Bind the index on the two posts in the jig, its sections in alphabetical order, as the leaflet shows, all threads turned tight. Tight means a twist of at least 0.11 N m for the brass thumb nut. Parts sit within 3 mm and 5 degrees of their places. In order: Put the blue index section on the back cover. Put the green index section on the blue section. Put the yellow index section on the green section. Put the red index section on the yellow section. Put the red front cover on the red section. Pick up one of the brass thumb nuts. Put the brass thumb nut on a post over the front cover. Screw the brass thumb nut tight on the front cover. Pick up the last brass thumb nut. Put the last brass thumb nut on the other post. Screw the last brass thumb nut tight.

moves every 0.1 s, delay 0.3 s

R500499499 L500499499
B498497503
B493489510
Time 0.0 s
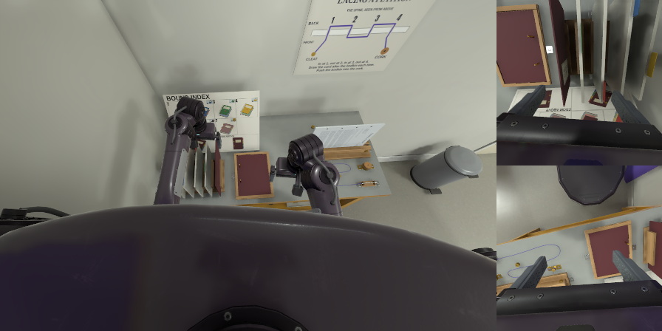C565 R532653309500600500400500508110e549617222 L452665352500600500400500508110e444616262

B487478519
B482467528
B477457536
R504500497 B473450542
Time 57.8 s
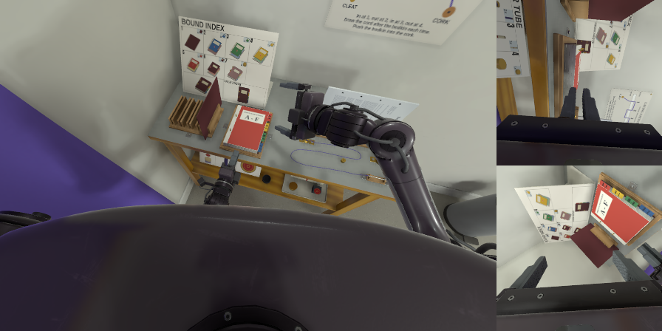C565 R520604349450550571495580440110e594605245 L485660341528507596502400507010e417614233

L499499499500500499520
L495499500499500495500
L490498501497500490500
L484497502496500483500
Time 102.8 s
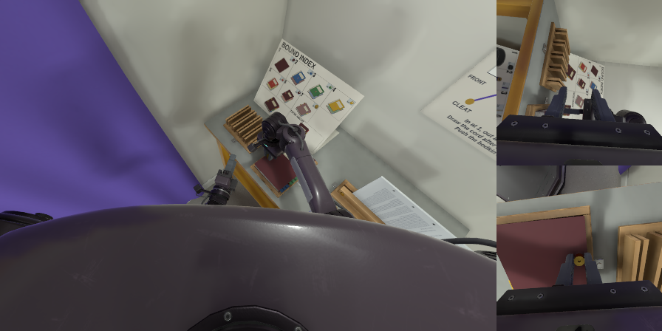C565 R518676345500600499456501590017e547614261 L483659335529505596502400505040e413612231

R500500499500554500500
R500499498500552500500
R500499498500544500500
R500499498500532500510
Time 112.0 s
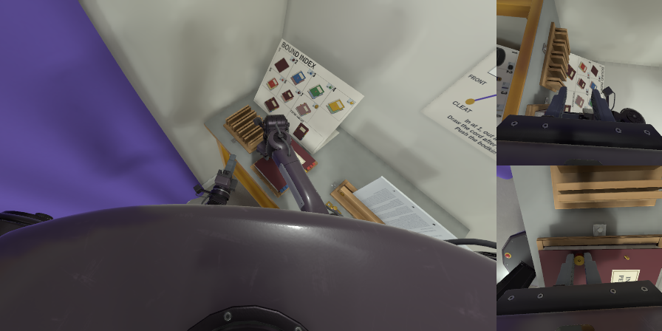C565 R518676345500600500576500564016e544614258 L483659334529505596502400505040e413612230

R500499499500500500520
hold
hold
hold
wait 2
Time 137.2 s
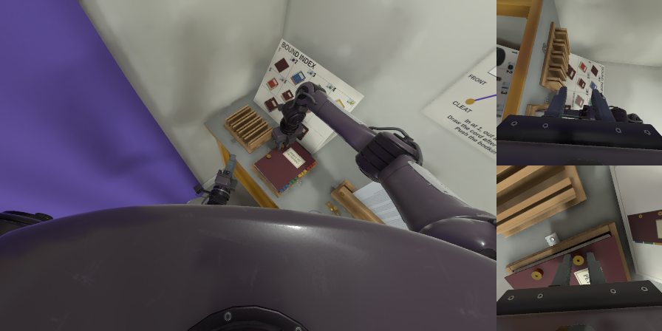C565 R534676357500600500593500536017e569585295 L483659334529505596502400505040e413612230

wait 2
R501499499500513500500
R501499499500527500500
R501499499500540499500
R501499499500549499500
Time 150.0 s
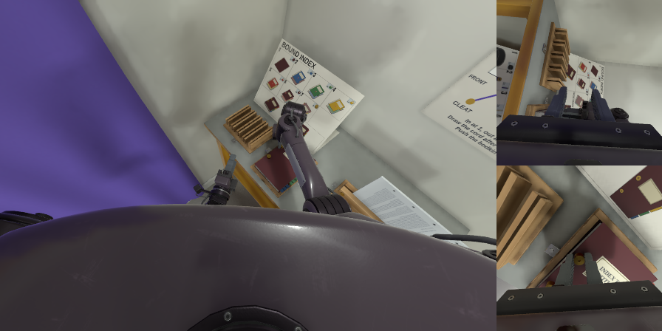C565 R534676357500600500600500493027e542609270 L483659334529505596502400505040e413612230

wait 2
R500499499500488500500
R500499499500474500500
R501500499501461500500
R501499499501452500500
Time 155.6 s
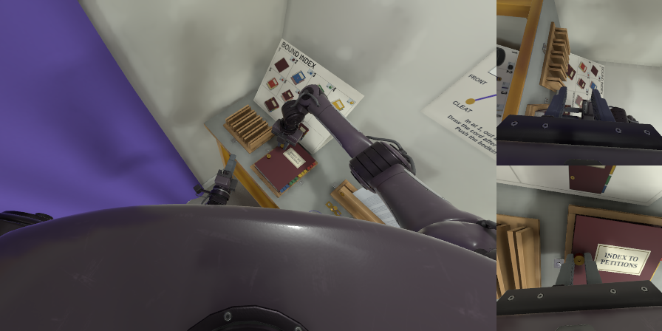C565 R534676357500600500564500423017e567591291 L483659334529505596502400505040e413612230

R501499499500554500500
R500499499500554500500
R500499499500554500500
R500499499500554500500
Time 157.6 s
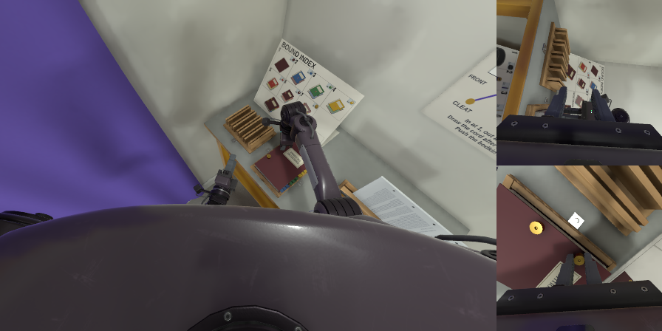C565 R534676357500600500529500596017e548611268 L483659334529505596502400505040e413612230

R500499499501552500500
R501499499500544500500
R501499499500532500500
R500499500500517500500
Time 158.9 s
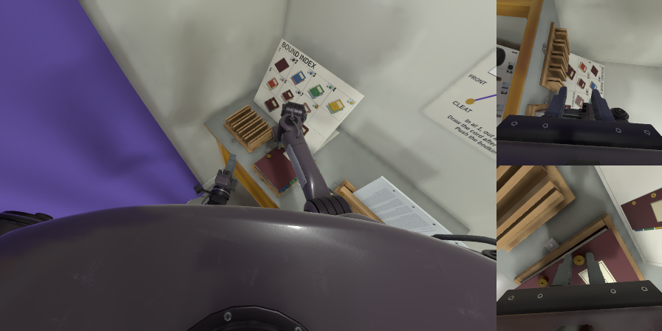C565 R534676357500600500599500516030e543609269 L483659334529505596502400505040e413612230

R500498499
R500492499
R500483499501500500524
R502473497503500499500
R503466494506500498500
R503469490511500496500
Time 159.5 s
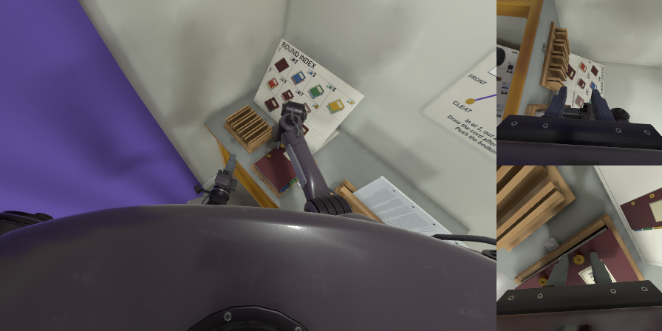C565 R534674357500600500599500516036e544610269 L483659334529505596502400505040e413612230

R504475487515500495500
R504479485516500495500
R504479485516500495500e525505477
R504480486517500495500e527502481
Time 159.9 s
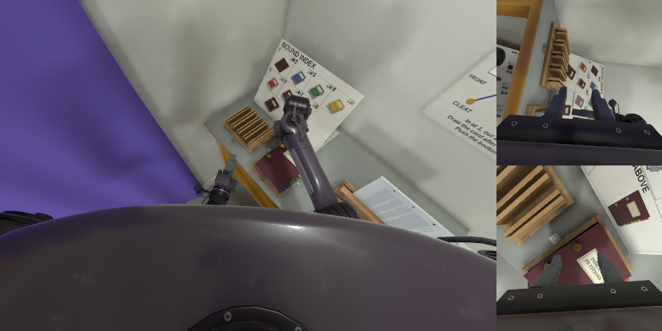C565 R535661354505599513599493516060e553614260 L483659334529505596502400505040e413612230

R504480487516500495500e530500484
R504482487514500495500e528497490
R504484489512500496500e522496495
R502489491509500497500e514497498
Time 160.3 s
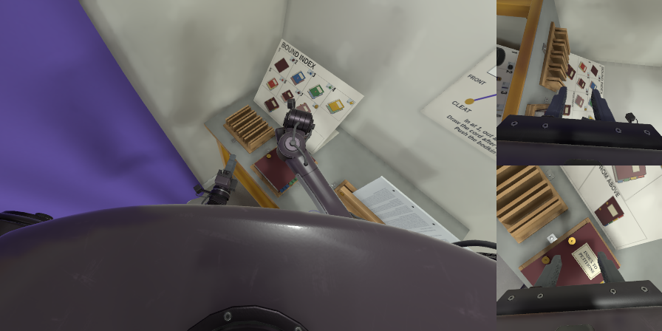C565 R537652349512592538598482512060e565616250 L483659334529505596502400505040e413612231

R501492494506500498500e508498500
R501495497503500498500e503499501
Re501499501
R500500499500500500500
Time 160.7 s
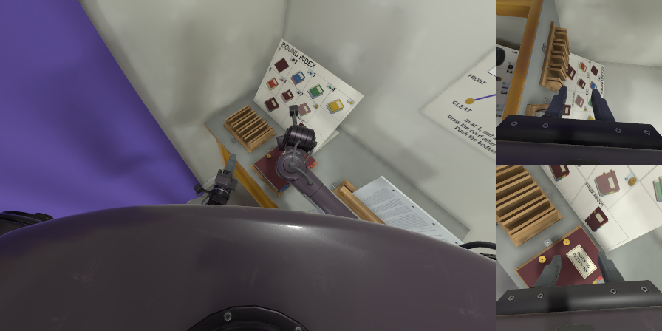C565 R538645345517584552596475509060e572614249 L483659335529505596502400505040e413612231

hold
hold
hold
hold
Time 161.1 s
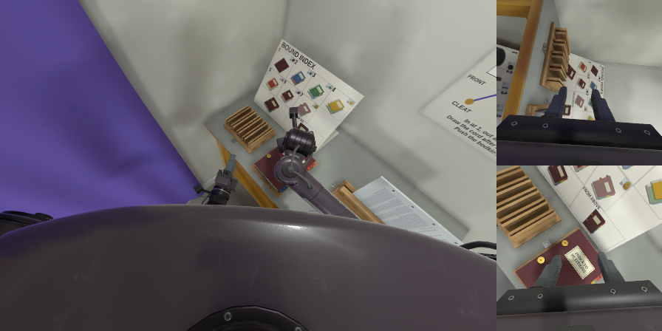C565 R538645344517583554596474509060e572614248 L483659334529505596502400505040e413612231

hold
hold
hold
hold
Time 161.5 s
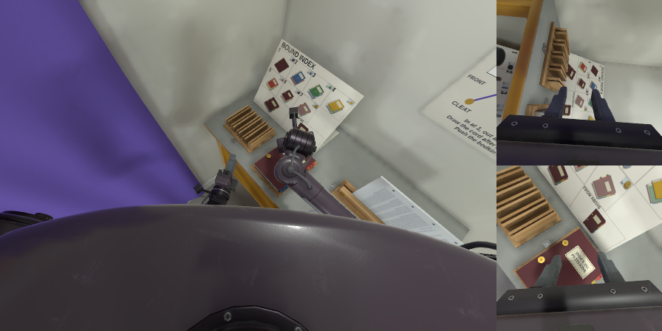C565 R538645344517583554596474509060e572614248 L483659335529505596502400505040e413612231

hold
hold
hold
hold
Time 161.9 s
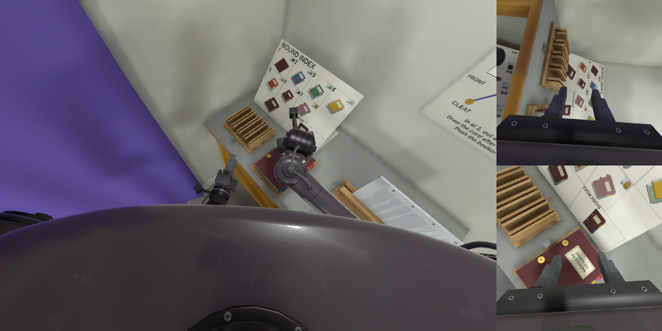C565 R538645344517583554596474509060e572614248 L483659335529505596502400505040e413612231

done
